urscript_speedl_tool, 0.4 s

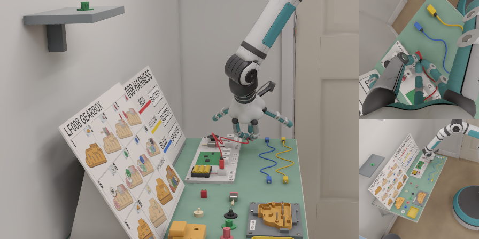R 189 468 1684, 14 84 53, -28 55 -79, 8, tips 0 -11 147, 110 -36 132, 8 10 147, -8 10 147, -110 -36 131. Camera 521, -1 24 97, 100 4 0

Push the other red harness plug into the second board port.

speedl(in_tool([-0.011, 0.026, -0.053, -0.69, 0.01, 0.73]), a=5)
rq_move(245)
set_thumb([0.000, 0.000, 0.000])
set_index([0.000, 0.000, 0.000])
set_middle([-0.003, 0.000, 0.001])
set_ring([0.004, -0.001, 0.001])
set_little([0.000, 0.000, 0.000])
